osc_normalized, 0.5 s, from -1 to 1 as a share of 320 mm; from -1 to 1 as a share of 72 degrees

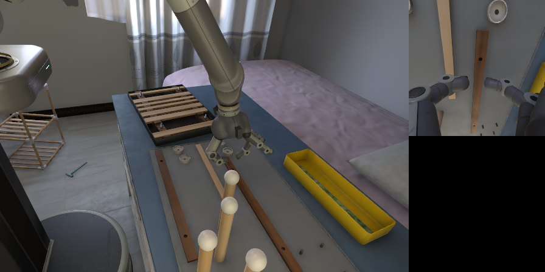R 680 -124 857, 17 -6 -98, 98 10 17, 25, tips 0 -25 158, 30 125 157, 0 23 160, -30 120 161. Base. Camera 406 -676 1366, 25 78 -57, 96 -25 7

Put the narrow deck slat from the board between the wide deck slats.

[-0.155, 0.077, -0.145, 0.042, 0.075, -0.008, 0.67, 0.000, 0.000, 0.000, 0.000, 0.000, 0.000, 0.000, 0.000, 0.000, 0.000, 0.000, 0.000, 0.000, 0.000, 0.000]
